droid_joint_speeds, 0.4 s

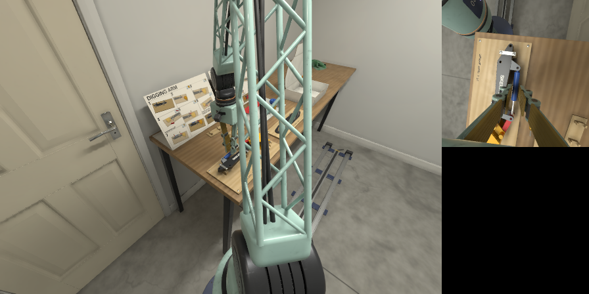R joints 40 27 128 -10 32 58, 424 -373 68, -14 0 -99, 99 1 -14, 20. Torso joints 72. Base. Head -49 42. Camera 35 147 659, 49 -56 -67, -75 -66 0

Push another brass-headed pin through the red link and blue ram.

[0.13, 0.02, -0.19, 0.15, 0.05, 0.99, 0.82, 0.000, 0.000, 0.000, 0.000, 0.00, 0.00]
